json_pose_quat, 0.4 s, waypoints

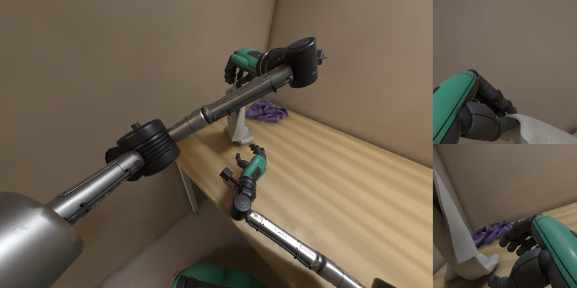R 523 -35 86, 89 31 -34, 44 -80 40, 44, tips 15 17 125, 21 76 126, 4 76 125, -13 77 121, -27 79 109. L 612 18 320, 46 37 -80, -63 -50 -60, 0, tips 14 -38 125, 23 -51 126, 4 -51 128, -13 -47 122, -28 -49 109. Base. Head 9 38. Camera 139 13 500, 70 12 -70, 15 -99 -2
{"right": {"position": [0.523, -0.035, 0.086], "rotation": [0.031, 0.758, 0.313, 0.572], "gripper": 0.044, "thumb": [0.015, 0.017, 0.125], "index": [0.021, 0.076, 0.126], "middle": [0.004, 0.076, 0.125], "ring": [-0.013, 0.077, 0.121], "little": [-0.027, 0.079, 0.109]}, "left": {"position": [0.612, 0.018, 0.320], "rotation": [0.283, -0.856, 0.412, -0.136], "gripper": 0.000, "thumb": [0.014, -0.038, 0.125], "index": [0.023, -0.051, 0.126], "middle": [0.004, -0.051, 0.128], "ring": [-0.013, -0.047, 0.122], "little": [-0.028, -0.049, 0.109]}, "base": [0.000, 0.000, 0.000], "head": [0.150, 0.659]}

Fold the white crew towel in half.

{"left": {"position": [0.612, 0.011, 0.323], "rotation": [0.285, -0.872, 0.379, -0.121], "thumb": [0.018, -0.063, 0.115], "index": [0.020, -0.037, 0.120], "middle": [0.005, -0.041, 0.122], "ring": [-0.013, -0.048, 0.122]}}
